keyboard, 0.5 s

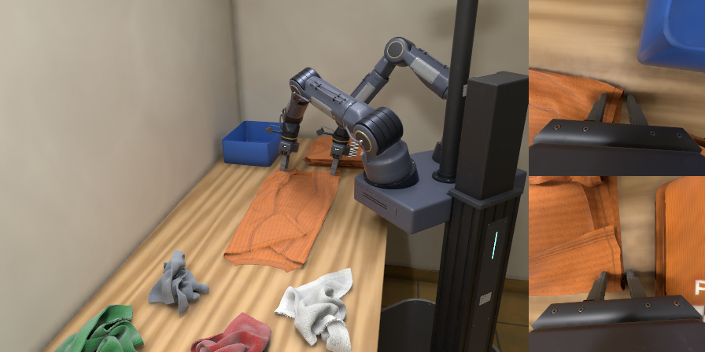R 240 790 1751, -20 98 -5, 28 11 95, 35. L 40 789 1812, -20 98 -5, 28 11 95, 37. Base. Camera 809, -2 41 91, 100 5 0

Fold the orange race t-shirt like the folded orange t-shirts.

R> f5 s1 L> a1 f3 x3
